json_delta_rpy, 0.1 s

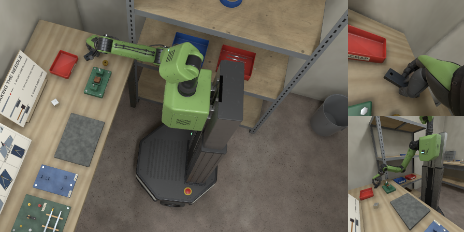R 510 -380 15, 0 -1 -100, 69 -72 1, 28, tips 16 23 125, 25 67 126, 8 67 126, -10 43 55. Base. Camera 129 606 1774, -3 -36 -93, -99 -9 7

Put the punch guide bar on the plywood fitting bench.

{"arm": {"position": {"x": 0.2, "y": -0.6, "z": 2.1}, "grip": 0.40, "thumb": {"thumb_x": 0.0, "thumb_y": -3.4, "thumb_z": -0.1}, "index": {"index_x": 0.1, "index_y": 5.8, "index_z": 0.0}, "middle": {"middle_x": 0.1, "middle_y": 4.7, "middle_z": -0.1}, "ring": {"ring_x": 0.0, "ring_y": -1.0, "ring_z": 2.1}}}
